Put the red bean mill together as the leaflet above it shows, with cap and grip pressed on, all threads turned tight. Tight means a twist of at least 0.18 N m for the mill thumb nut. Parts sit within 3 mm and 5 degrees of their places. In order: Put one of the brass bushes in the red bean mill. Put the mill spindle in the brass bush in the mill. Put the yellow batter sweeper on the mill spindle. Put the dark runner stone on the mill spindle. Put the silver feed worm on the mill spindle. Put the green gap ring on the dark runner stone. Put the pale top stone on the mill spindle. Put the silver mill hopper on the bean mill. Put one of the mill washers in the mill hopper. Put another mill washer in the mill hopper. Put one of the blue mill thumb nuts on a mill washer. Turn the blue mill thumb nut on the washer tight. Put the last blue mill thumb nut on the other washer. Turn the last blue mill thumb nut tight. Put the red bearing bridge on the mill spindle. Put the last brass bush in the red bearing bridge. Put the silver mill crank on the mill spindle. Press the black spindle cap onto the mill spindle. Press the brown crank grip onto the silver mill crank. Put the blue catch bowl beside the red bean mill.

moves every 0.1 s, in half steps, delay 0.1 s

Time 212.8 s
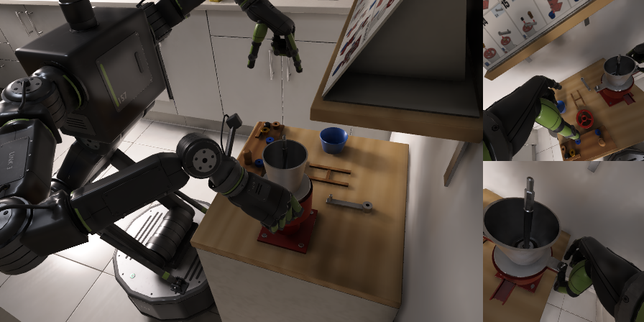C543 R502633357507598520593501464016t517525606i517568608m506544574r490540566l478539560e406592323 L508590430493599484407500536070t516511623i516395624m506457574r490460566l479461560e493555524

hold
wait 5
R497474500 L496526512501502498500t500487502i500512502
R496448499 L495554521504504498500t500482502i500517502e501522518
R482432494498500499500e489468495 L494580532506506499500i499515501e502534528
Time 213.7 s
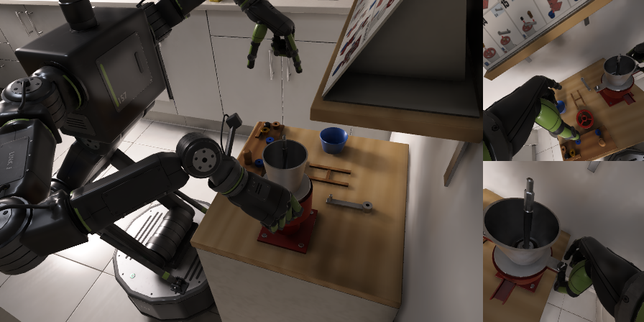C543 R502631357507598521593501464016t517525606i517568608m506544574r490540566l478539560e406591323 L508592431494599485407500537067t515509623i516398625m506457574r490460566l479461560e493556525

R465430487497500500500 L493592537507506498500t499489500i499511500e502540531
R451424479 L492600539507508498500t500489500i500510500e502548531
R443422476497500500500 L490600537508508496500t500487500i500511500e502548528
R440418474 L492602539508508496500t500489500i500511500e499548529
